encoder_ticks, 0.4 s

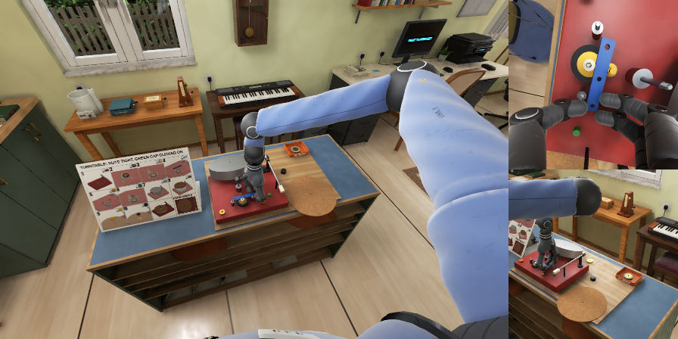R joints 90 27 -112 105 -69 -6 147, 697 -81 931, 0 0 -100, 94 34 0, 14, tips 0 -20 158, 15 19 160, -15 14 161. Torso joints 859. Base. Head -7 46. Camera 138 -15 1675, 69 -8 -72, -12 -99 0
3072,2355,774,3240,1263,1980,3720,14,0,-20,158,15,19,160,-15,14,161,859,0,0,2048,1971,2569

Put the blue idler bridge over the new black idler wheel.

3072,2357,774,3242,1263,1979,3719,0,0,-18,158,15,17,159,-15,9,158,859,0,0,2048,1971,2569
